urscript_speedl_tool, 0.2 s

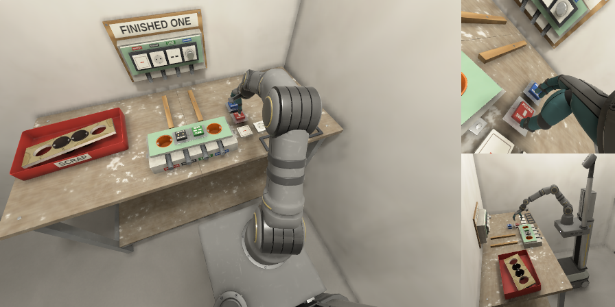R 28 541 631, 0 100 0, -33 0 94, 56, tips 13 5 104, 20 73 105, 6 73 105. Base. Camera 642, 0 82 57, 100 0 0

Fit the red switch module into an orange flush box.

speedl(in_tool([-0.037, 0.010, 0.096, 0.00, 0.00, 0.00]), a=5)
rq_move(79)
set_thumb([0.000, 0.000, 0.000])
set_index([0.000, 0.000, 0.000])
set_middle([0.000, 0.000, 0.000])
set_base([0.000, 0.000, 0.00])
